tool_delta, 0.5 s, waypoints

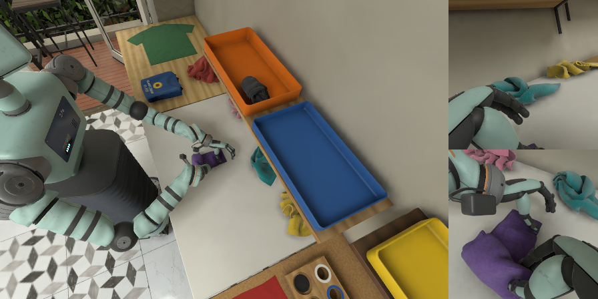R -108 877 406, -43 85 31, 87 31 38, 4, tips 14 33 104, 18 50 105, 3 48 104. L 22 893 471, 39 76 -52, -92 34 -18, 44, tips 13 -11 104, 18 -67 106, 3 -68 106. Base. Camera 1696, 1 86 51, 100 -1 0

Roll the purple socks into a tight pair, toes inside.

R502509498536498515496t501513495i499491497m500498500 L499501502500500500502t497503500m500500500 B500500500
